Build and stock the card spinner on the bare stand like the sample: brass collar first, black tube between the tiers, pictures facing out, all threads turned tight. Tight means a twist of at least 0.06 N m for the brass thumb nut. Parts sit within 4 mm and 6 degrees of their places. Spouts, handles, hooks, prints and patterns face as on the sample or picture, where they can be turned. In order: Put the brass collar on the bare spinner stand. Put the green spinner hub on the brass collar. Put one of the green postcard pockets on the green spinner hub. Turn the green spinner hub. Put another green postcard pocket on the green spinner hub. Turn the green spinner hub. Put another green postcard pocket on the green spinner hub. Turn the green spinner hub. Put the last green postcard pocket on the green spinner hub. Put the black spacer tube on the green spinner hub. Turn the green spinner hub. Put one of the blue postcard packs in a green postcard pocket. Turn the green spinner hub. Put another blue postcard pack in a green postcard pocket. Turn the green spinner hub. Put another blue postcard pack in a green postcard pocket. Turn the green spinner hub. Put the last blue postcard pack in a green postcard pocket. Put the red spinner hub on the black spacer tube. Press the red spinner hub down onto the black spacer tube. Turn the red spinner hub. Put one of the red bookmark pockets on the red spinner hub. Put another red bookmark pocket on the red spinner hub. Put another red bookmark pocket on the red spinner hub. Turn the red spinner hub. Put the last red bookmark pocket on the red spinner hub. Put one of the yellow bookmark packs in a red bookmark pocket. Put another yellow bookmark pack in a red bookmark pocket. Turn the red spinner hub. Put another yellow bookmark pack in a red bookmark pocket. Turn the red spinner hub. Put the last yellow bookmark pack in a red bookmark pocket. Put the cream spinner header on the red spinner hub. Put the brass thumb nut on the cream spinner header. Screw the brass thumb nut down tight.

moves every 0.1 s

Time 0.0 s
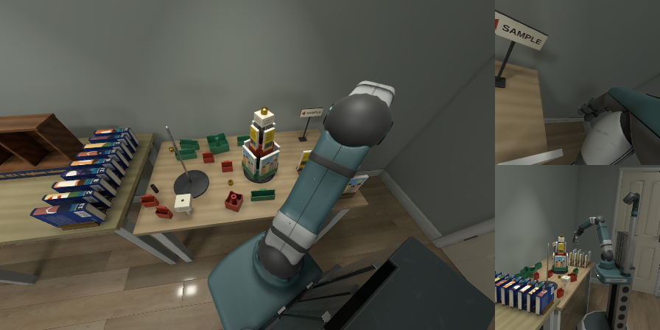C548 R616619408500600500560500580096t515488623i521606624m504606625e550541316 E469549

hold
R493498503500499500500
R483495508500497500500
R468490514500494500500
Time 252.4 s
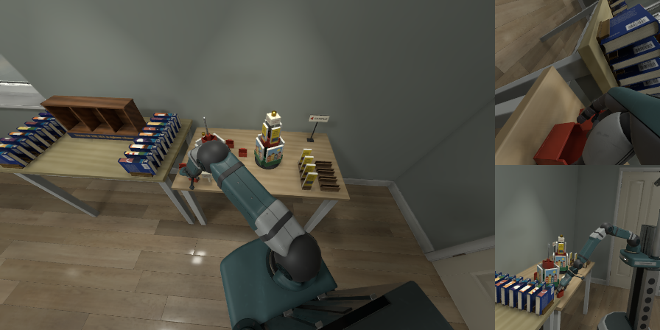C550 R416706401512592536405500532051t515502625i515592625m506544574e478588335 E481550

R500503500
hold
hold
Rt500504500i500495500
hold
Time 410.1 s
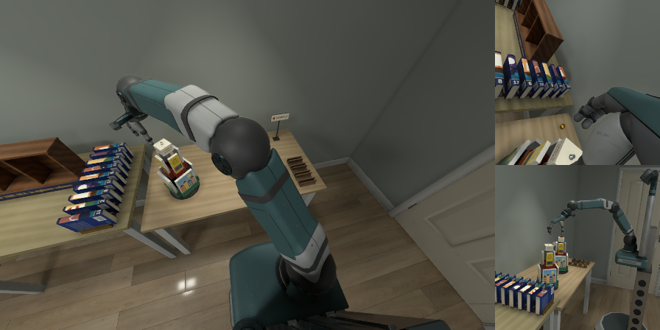C550 R404602372499600501420499561071t515504624i521590625m504590625e500547301 E491550

B547500507
B555500509
B561501510
B566501511
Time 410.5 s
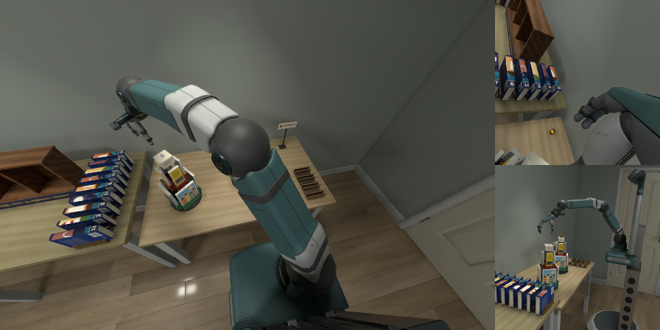C550 R404602372499600501420499561071t515504624i521590625m504590625e500547300 E491550

B569501510
B571501510
B571501510
B569501510
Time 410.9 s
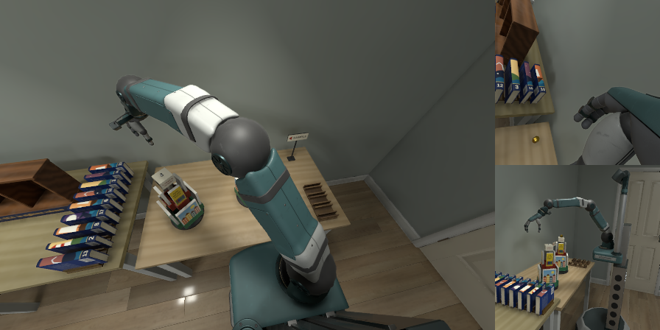C550 R404602372499600501420499561071t515504624i521590625m504590625e500547299 E491550

B567500510
B562500509
B556500509
B549500509
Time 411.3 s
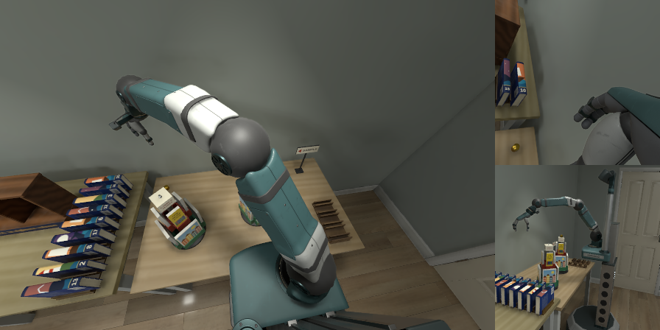C550 R404602372499600501420499561071t515504624i521590625m504590625e500547300 E491550

B541500507
B532500506
B522500504
B512500502
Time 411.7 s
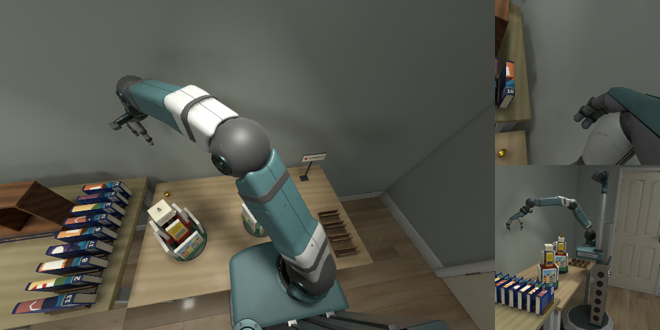C550 R404602372499600501420499561071t515504624i521590625m504590625e500547302 E491550

hold
hold
hold
hold
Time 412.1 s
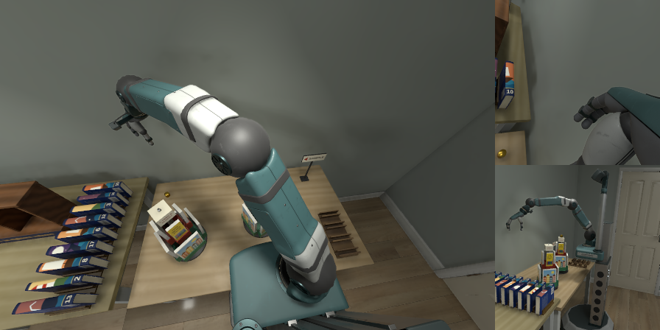C550 R404602372499600501420499561071t515504624i521590625m504590625e500547303 E491550

hold
E508500
E531500
E564500
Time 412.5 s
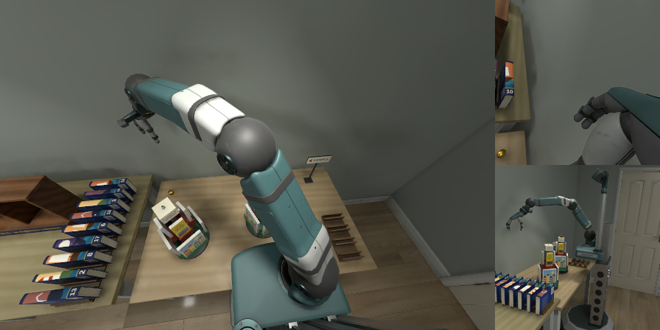C550 R412602378499600501424499565071t515504624i521590625m504590625e504547303 E495550

E598500
E621500
E628500
E618500
